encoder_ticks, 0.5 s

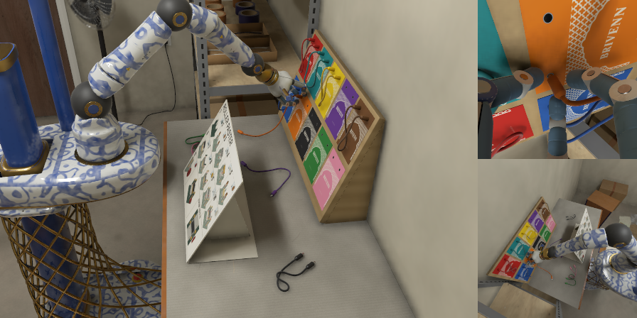R joints -12 44 8 93 -3 -6 -140, 718 231 173, 70 30 -65, -70 47 -54, 24, tips 0 -23 147, 16 9 146, -16 9 147. Torso joints 584. Base. Camera 323 -1252 963, 10 81 -57, 99 -13 -1
1911,2544,2142,3105,2015,1985,457,24,0,-23,147,16,9,146,-16,9,147,584,0,0,2048

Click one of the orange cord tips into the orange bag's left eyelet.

1589,2593,1830,3186,2355,1725,378,22,0,-20,147,16,9,146,-15,9,146,584,0,0,2048
